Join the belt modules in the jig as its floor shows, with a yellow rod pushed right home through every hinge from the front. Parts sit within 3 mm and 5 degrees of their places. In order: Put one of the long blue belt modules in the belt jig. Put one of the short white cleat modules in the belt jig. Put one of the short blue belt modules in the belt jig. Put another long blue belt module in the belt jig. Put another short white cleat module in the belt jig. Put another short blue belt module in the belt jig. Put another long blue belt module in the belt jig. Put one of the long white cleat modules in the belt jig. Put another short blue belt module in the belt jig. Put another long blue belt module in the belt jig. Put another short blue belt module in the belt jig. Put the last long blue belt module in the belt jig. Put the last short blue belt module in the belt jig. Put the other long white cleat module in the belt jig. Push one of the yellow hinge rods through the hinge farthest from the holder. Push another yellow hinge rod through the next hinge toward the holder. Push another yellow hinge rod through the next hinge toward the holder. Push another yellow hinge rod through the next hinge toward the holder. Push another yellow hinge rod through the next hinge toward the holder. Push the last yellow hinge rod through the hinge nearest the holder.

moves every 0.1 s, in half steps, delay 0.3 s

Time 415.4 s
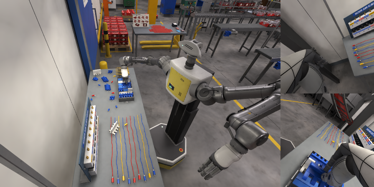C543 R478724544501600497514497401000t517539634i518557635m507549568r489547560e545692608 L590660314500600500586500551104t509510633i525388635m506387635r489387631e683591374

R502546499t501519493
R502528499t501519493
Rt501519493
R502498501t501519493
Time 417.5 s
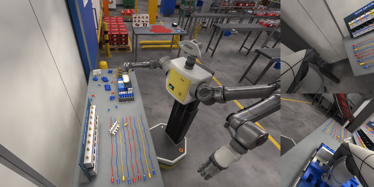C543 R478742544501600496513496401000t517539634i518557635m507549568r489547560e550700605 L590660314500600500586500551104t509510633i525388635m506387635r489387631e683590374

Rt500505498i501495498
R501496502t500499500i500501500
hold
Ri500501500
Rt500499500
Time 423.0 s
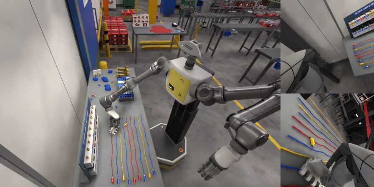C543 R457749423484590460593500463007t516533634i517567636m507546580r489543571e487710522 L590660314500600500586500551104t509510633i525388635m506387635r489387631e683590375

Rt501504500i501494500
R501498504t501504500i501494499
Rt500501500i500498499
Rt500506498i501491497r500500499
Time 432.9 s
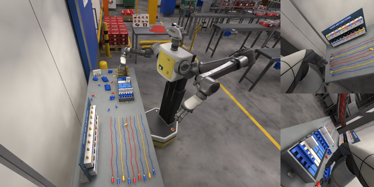C543 R454724613462591484519490402017t515528634i516574635m507547580r489543571e537704686 L575660397500600500586500551104t509510633i525388635m506387635r489387631e668591457

B477437500
B478440500
R501498498 B479444500
B481449500
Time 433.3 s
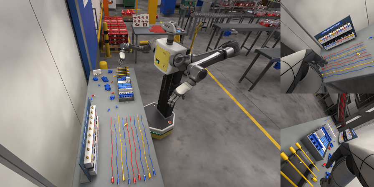C543 R449725643462591484519490402017t515528634i516574635m507547580r489543571e532704715 L569660427500600500586500550104t509510633i525388635m506387635r489387631e663591486

B483453500
B485458500
B487465500
B489472500
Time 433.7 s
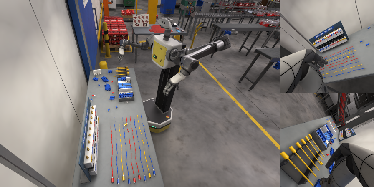C543 R444725666462591483519490402017t515528634i516574635m507547580r489543571e528704739 L565660450500600500586500551104t509510633i525388635m506387635r489387631e659591510

B491478500
B494484500
B497491500
hold
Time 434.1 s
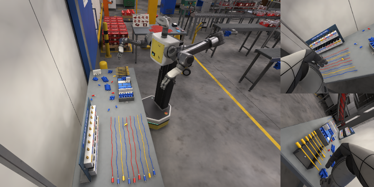C543 R442725680463591483519490402017t515528634i516574635m507547580r489543571e525704752 L563660464500600500586500551104t509510633i525388635m506387635r489387631e656591523

hold
hold
hold
hold
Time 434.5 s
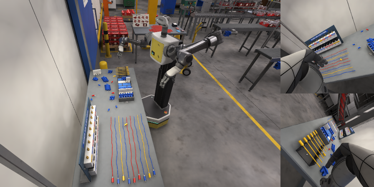C543 R442725682462591484519490402017t515528634i516574635m507547580r489543571e525704755 L562660466500600500586500551104t509510633i525388635m506387635r489387631e656591526

hold
hold
hold
hold
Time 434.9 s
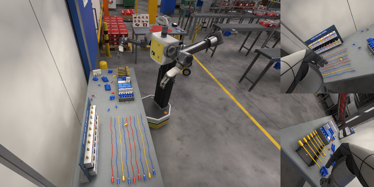C543 R442724682462591484519490402017t515528634i516574635m507547580r489543571e525704755 L563660466500600500586500551104t509510633i525388635m506387635r489387631e656591526

R495500474501500498500
R489502445501502496500
R484502417501502496500
R480504402503502495500
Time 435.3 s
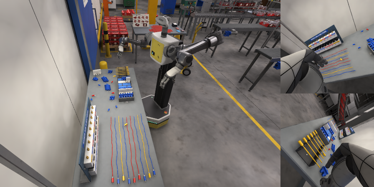C543 R441725680463592484519491402017t515528634i516574635m507547580r489543571e523704754 L563660466500600500586500551104t509510633i525388635m506387635r489387631e656591526

R480504394502504493500e415526446
R481502391502504493500e416532435
R485502390500502494500e419530429
R487504392500502494500e422528424
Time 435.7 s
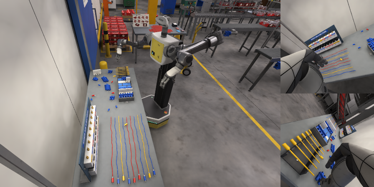C543 R437726661467594487516492402017t515528634i516574635m507547580r489543571e507708746 L563660466500600500586500551104t509510633i525388635m506387635r489387631e656591526

R487504392500504494500e428528416
R487504392502504493500e430526409
R489504389502502493500e437524403
R491504389500502494500e444520399
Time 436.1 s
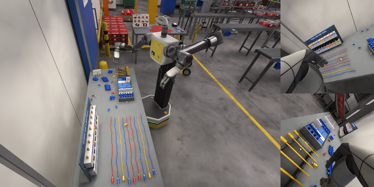C543 R433727637472595490514493401017t515528634i516574635m507547580r489543571e490714730 L563660466500600500586500551104t509510633i525388635m506387635r489387631e656591526

R493504390500502494500e450516399
R496504391502504491500e456514398
R498504391502504491500e461510394
R500504390500502494500
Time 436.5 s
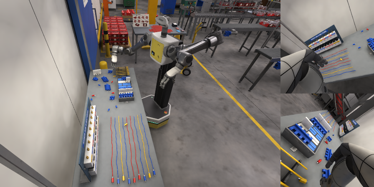C543 R431729614477597492512495401017t515528634i516574635m507547580r489543571e477717710 L563660465500600500586500551104t509510633i525388635m506387635r489387631e656591526

R502504390500502494500
R502504390500502494500
R504504391500502494500
R506504391500504494500
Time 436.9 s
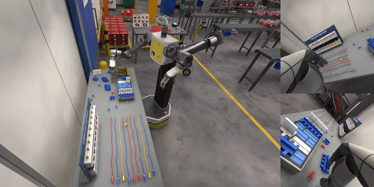C543 R431730590483598495509496400017t515528634i516574635m507547580r489543571e469718688 L563660465500600500586500551104t509510633i525388635m506387635r489387631e656591526

R508504392500504494500
R510506392500502492500e499486395
R513506393502502491500
R515504393502502493500
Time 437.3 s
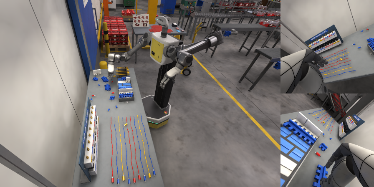C543 R431731567488599497507498400017t515528634i516574635m507547580r489543571e466715667 L563660465500600500586500551104t509510633i525388635m506387635r489387631e656590526

R517504392500502494500
R521506393498504494500e502460408
R522510397500504494500e489444422
R520516404500502494500e491440426
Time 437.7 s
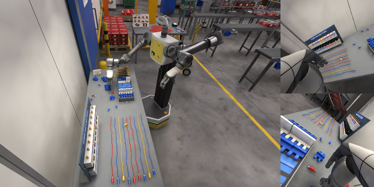C543 R434733543495600499505500400017t515528634i516574635m507547580r489543571e466710645 L563660465500600500586500551104t509510633i525388635m506387635r489387631e656591527

R515530426e510462435
R511542447497502497500e523484448
R507548473
R504548491
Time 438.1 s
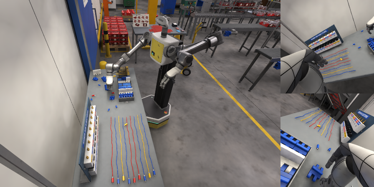C543 R438737523499600501504501400017t515528634i516574635m507547580r489543571e465699629 L563660465500600500586500551104t509510633i525388635m506387635r489387631e656591527

R502530499
hold
hold
R503498503500500500500
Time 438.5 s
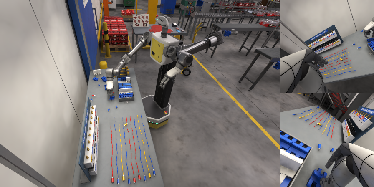C543 R439746519500600500503500400017t515528634i516574635m507547580r489543571e469700625 L563660465500600500586500551104t509510633i525388635m506387635r489387631e656590527

R501500504i500498500
R501512504t500504500i500495500
R500526506
R500532506i500495500
R502526506t500503500i500495500
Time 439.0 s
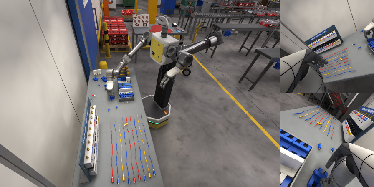C543 R439747519500600500503500400016t515528634i516573635m507547580r489543571e469700625 L563660465500600500586500551104t509510633i525388635m506387635r489387631e656590527

R501516504i501495500
Rt501503500i501495500
Rt501503500i501495500
Rt500503500i500495500
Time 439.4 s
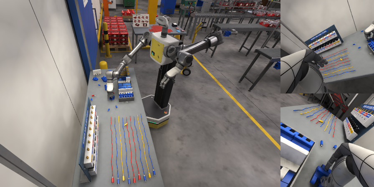C543 R439753520500600500503500400008t516532634i517567636m507547580r489543571e470702625 L563660465500600500586500551104t509510633i525388635m506387635r489387631e656590527

Rt501503501i499500500
Rt501503501i500501500
Rt501504500
R501500504t500502500i500498500
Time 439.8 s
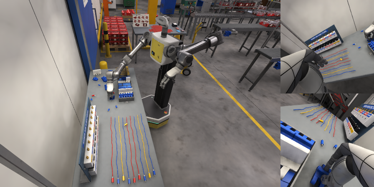C543 R439753519500600500503500400003t516536634i517562636m507547580r489543571e470702625 L563660465500600500586500551104t509510633i525388635m506387635r489387631e656590527

Rt501508497i501491497m500500499r500500499
Rt501508497m500500497r500500497
R501494504t501508497i502492497m500500496
R503472503t500509498i501492498r500500497
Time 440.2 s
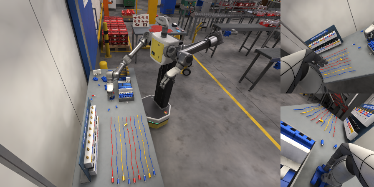C543 R439753520500600500503500400000t517539634i517560635m507547580r489543571e470702625 L563660465500600500586500550104t509510633i525388635m506387635r489387631e656590527

R503442503t501510497i502491497m500500497r500501497
R506414509t501511497i502489497m500500497
R512398515t501512496i502488495m500500497r500501498
R525398524500498500500t501513496i501487495m500500497r500501498e458470528
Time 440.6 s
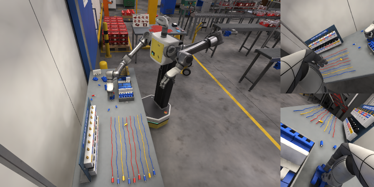C543 R439748520500600500503500400000t517540634i518560635m507547576r489544567e469701626 L563660465500600500586500551104t509510633i525388635m506387635r489387631e656590527

R538410533499496498500t502515495i502486494m500501497r500501498e458474536
R550436547499496498500t502516494i503485494r500501498
R561458556499496498500t502517494i503484494m500500498r500500498
R571480566499494498500t502518494i502483493m500500498r500500498
